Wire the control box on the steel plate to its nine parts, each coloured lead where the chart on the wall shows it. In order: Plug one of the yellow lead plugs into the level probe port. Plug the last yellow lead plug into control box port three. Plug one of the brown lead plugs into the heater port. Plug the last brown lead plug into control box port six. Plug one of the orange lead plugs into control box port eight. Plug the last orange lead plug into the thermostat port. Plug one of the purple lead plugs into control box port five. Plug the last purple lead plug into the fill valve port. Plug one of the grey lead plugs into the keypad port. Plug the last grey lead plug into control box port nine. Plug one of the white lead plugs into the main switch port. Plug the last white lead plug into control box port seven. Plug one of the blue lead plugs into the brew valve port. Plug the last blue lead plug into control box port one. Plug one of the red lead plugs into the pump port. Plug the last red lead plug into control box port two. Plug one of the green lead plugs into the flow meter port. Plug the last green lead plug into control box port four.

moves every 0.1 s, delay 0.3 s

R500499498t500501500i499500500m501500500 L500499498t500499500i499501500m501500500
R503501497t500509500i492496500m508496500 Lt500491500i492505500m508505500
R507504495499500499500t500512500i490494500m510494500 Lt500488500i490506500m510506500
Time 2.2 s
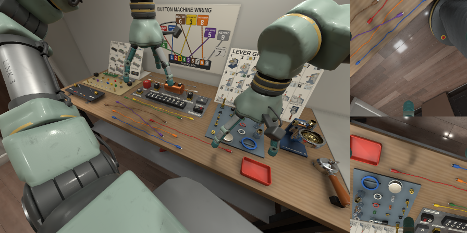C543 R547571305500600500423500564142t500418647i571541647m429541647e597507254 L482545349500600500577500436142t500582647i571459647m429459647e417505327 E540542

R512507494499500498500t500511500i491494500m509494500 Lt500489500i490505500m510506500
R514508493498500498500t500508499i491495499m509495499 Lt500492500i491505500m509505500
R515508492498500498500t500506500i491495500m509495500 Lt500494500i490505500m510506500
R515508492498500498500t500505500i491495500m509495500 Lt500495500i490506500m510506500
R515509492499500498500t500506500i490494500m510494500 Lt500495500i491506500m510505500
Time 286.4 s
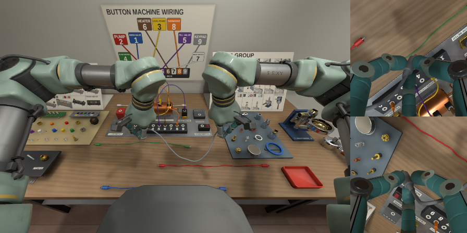C543 R545587323529595506404529503010t500486647i511506648m489506647e597534310 L465589324471596508404471504009t500514644i510495644m489495644e412533314 E500542

hold
hold
L500499499
hold
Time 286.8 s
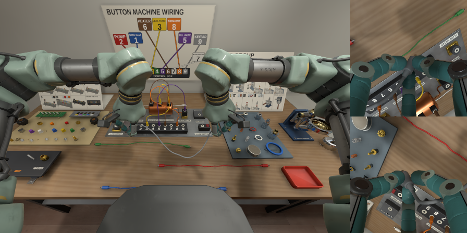C543 R542586323529595507404529503010t500486647i511506648m489506647e594533312 L459586324471595508404471499009t500514644i510494644m489494645e407531311 E500542

Lm514504493
L501499499
R500499499
hold
Lt500494497i487504493
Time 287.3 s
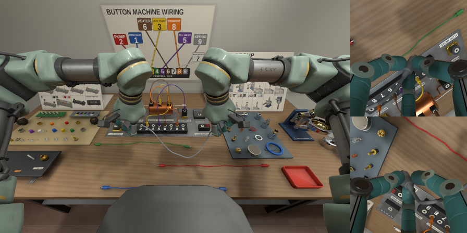C543 R542586323529595507404529503010t500486647i511506648m489506647e594533312 L459586324471595507404471499009t500513644i510494645m490494645e407531311 E500542

hold
hold
R501498512502506503500 L509499503500497500500
R501498524504512507500 L517499508501495500500
R502498536506517510500 L524498512501493499500
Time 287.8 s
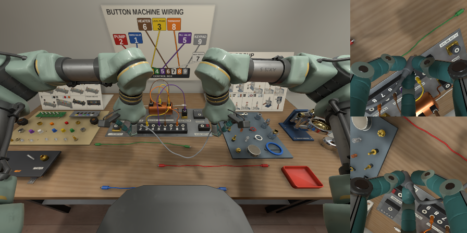C543 R542586323529595507404529503010t500486647i511506648m489506647e594533312 L459586324471595507404471499009t500513644i510494645m490494645e407531311 E500542

R503498539507519512500 L527498514501493499500i486504493
R503498540507519512500 L527498514501492499500m514504492
R503497539508519512500 L527498514501492499500
R503497538507519511500 L526498513502492499500
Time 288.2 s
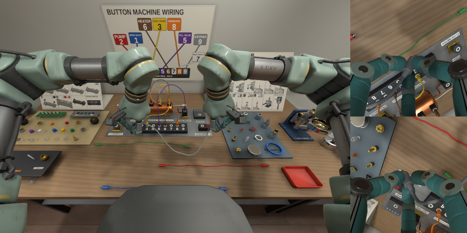C543 R542586330524597507404523513010t500486647i511506648m489506647e596535311 L464586326471595507404471495009t500513644i510494645m490494645e412531313 E500542

R502497538507519511500 L526498513502492499500
R502498539507520511500 L526498513502493499500
R502498539507520511500 L526498514501493499500
R502498539508519512500 L526498514501493499500
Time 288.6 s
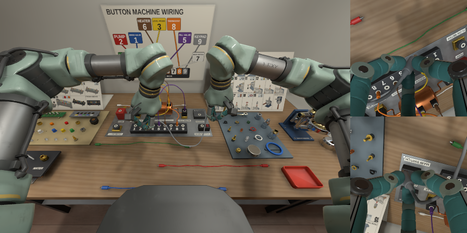C543 R542585343513599511407509535010t500486647i511506648m489506647e598540311 L472585331471596505405472486009t500513644i510493645m490493644e420531316 E500542

R501498538508519512500 L526498514501492499500
R501501537508519512500 L526498513502492499500m515504492
R501504536507519511500 L526499513502492499500
R500511537507519511500 L525501514502492499500t500495498
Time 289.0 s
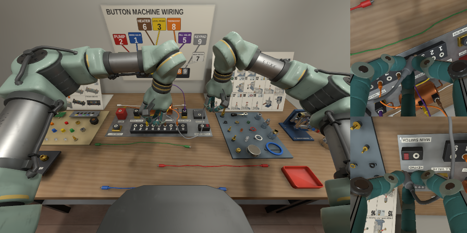C543 R543585356504599516417494555010t500486647i511506648m489506647e598545311 L481585336471596503406473478009t500513644i510493645m490493644e429531318 E500542

R499518538507519511500 L523503515501491499500i485504492
R497529539507520511500 L519507515499491499500
R496537538507520511500 L515510514497491499500
R495543536507519511500 L510514513496491499500
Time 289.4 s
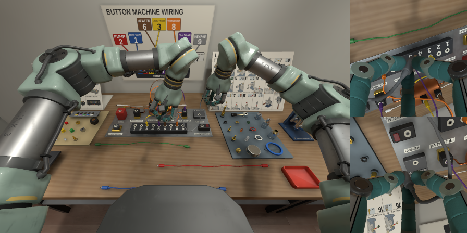C543 R543586369495597524432479571010t500486647i511506648m489506647e597551312 L489585340472596502409474469009t500513644i510493645m490493644e438532320 E500542

R495546533507517511500 L505517512495491499500
R494551529506514509500 L502519511494492499500
R493554525505510506500 L499520511494492499500
R493549519503507504500 L499517509495493499500
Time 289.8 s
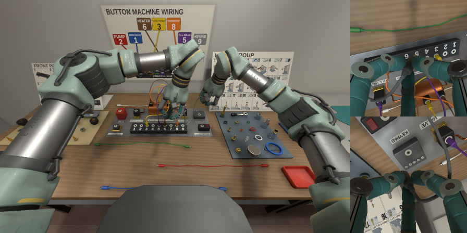C543 R542597382489594532453467582010t500486647i511506648m489506647e594563314 L495588345473596497412474460009t500513644i510493645m490493644e446534321 E500542

R494538513502504502500 L499513506497495499500
R496522507 L499507503
R497509502501501500500 L499503500499499500500
hold
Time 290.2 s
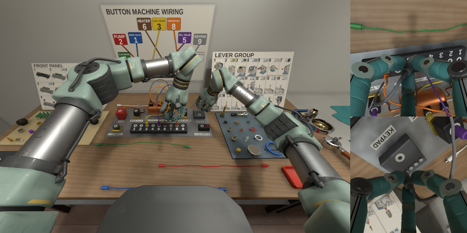C543 R540614391486591539467459585010t500486647i511506648m489506647e589577313 L496595349474596488416471454009t500513644i510493645m490493644e450540322 E500542

hold
R500498499501500500500
hold
hold
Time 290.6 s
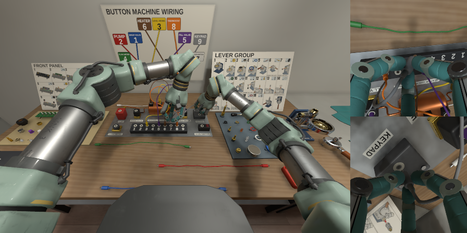C543 R539620393486591540469458585010t500486647i511506648m489506647e587581313 L496597350475596485417471452009t500513644i510493645m490493644e451541322 E500542

R499498498
hold
Li484504492
hold
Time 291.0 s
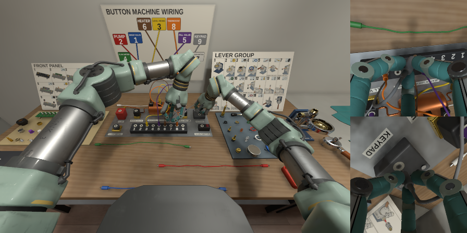C543 R540620393486590540469457585010t500486647i511506648m489506647e587581313 L496597350474596485417470452009t500513644i510493645m490493644e451541322 E500542

hold
R500500500500500501500
R501501500
R501503500
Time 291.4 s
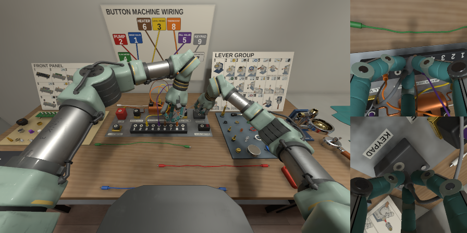C543 R540620393486590540469457585010t500486647i511506648m489506647e587581313 L496597350474596485417471452009t500513644i510493645m490493645e451541322 E500542

R500504499 Li484504491
R500506499
R499508498 Lt500496498
R499508499
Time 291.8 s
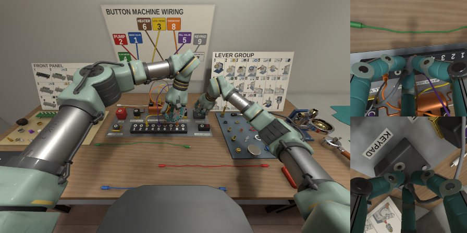C543 R540621394485590540470457585010t500486647i511506648m489506647e587582312 L496597350474596485417471452009t500513644i510493645m490493645e451541322 E500542

R499509498
R499508499
R499506499
hold
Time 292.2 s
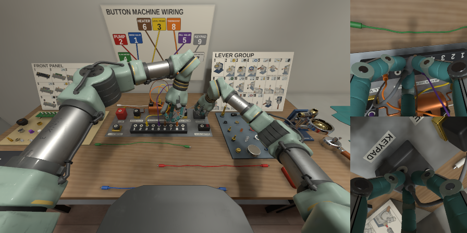C543 R540624394485590540470457585010t500486647i511506648m489507647e587583312 L496597350474596485417471452009t500513644i510493645m490493645e451541322 E500542

R500502499
hold
hold
R500489499500500500500
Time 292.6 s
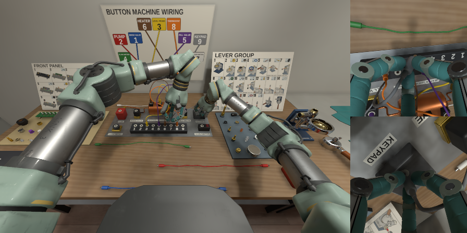C543 R540625394485590540470457585010t500486647i510506648m489507647e587584312 L496597350474596485417471452009t500513644i510493645m490493645e451541322 E500542

R499479499
R499477499 Lm516504491
hold
Lm516504492
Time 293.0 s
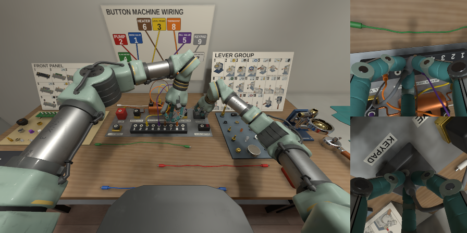C543 R540625394485590540470457585010t500486647i511506648m489507647e587584312 L496597350474596485417471452009t500513644i510493645m490493645e451541322 E500542

hold
hold
Lm516504491
R499499499499500500500
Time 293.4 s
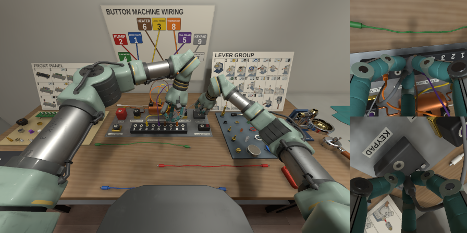C543 R540620393485590540470457585010t500486647i510506648m489507647e588581313 L496597350474596485417471452009t500513644i510493645m490493645e451541322 E500542

R499501499498500499500
R499503499496500498500
R499505500495500498500
R499505500494500498500
R498505499494500498500
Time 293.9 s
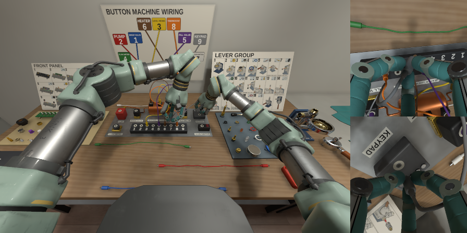C543 R540620394485591540470458585010t500486647i510506648m489507647e587581313 L496597350474596485417471452009t500513644i510493645m490493645e451541322 E500542

R498505499495500498500
R499505499497500498500
R500506499
R499507498
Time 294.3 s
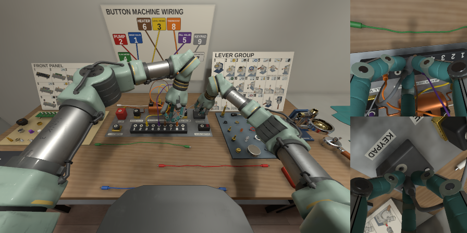C543 R540622394487593534469464588010t500486647i510506648m489507647e584579314 L496597350474596485417471452009t500513644i510493645m490493645e451541322 E500542

R499508498
R499508499
R499508499 Lt500497499
R500507499
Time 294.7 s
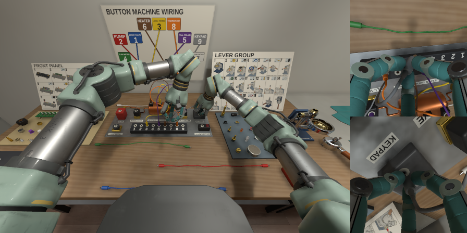C543 R540625394489594531468467589010t500486647i510506648m489507647e582580315 L496597350474596485417471452009t500513644i510493645m490493645e451541322 E500542

R500507499
Lm517504491
hold
hold
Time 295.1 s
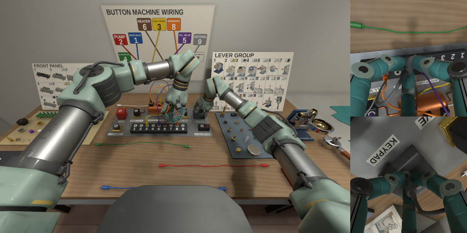C543 R540626394489594532468466589009t500487646i510506648m489507647e582580315 L496597350475596485417471452009t500513644i510493645m490493645e451541322 E500542

R499494499
R499484499
R499482499
hold
